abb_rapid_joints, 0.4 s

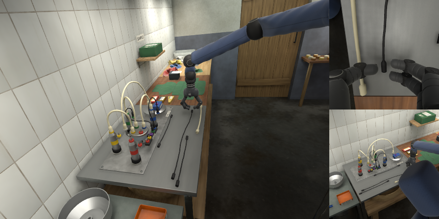R joints 43 77 -64 67 -68 -1 103, 575 -900 40, 1 1 -100, 90 -43 1, 24, tips 0 -24 158, 15 22 160, -15 22 160. Torso joints 938. Base. Camera 883 288 701, -8 -88 -47, -98 15 -12
MoveAbsJ [43.4,77.3,-63.6,67.1,-67.6,-0.9,102.9], vmax, fine, tool0;
g_MoveTo 23.8;
Set_thumb [0.0,-24.1,158.3];
Set_index [15.2,22.4,160.0];
Set_middle [-15.2,22.1,160.0];
Set_torso [938.4];
Set_base [0.0,0.0,0.0];

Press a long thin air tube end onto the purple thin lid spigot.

MoveAbsJ [43.1,77.3,-63.6,67.3,-67.5,-1.2,103.2], vmax, fine, tool0;
Set_index [15.2,22.3,160.1];
Set_middle [-15.2,22.0,160.0];
